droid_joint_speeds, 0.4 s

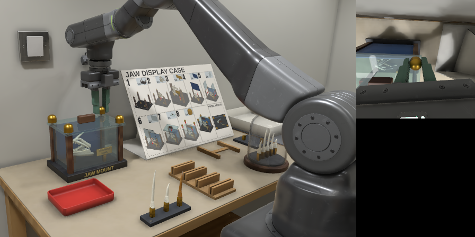R joints -6 64 38 0 78 -1, 772 15 154, 0 0 -100, 13 -99 0, 24. Torso joints 494. Base. Camera -178 545 436, 72 -64 -27, -66 -75 4

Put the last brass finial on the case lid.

[0.00, 0.00, 0.00, -0.01, 0.00, 1.97, 0.86, 0.000, 0.000, 0.000, 0.000]
